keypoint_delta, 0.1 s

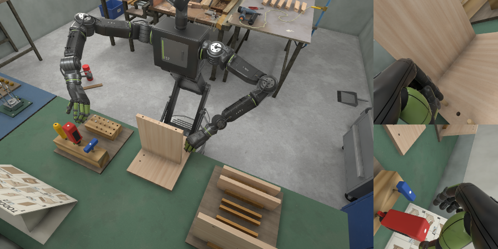R -455 712 615, -41 73 -54, 84 8 -53, 68, tips 15 5 125, 21 88 125, 4 88 125, -13 89 121, -28 90 109. L 53 930 601, -33 94 -13, 77 34 55, 0, tips 21 -44 80, 18 -46 124, 6 -43 74, -10 -40 66, -22 -39 59. Base. Camera 1778, 4 77 64, 100 -6 0

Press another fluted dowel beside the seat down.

R500500500504501498496501502t501499500i500500500m500500500r500500500l500501500 L502517501501501501501502501t501500500i499496502m500500500r500500501l500500500 B500500500
